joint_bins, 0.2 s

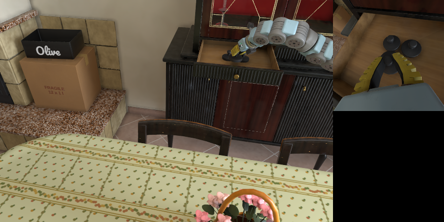R joints 0 11 28 20 12 -32 -128, 658 -456 268, 21 -68 -71, -95 -31 0, 19. Torso joints 334. Base. Camera 1089 731 810, -5 -79 -61, -100 6 1

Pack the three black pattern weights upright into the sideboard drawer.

130 126 128 127 129 131 131 11 128 128 128 128
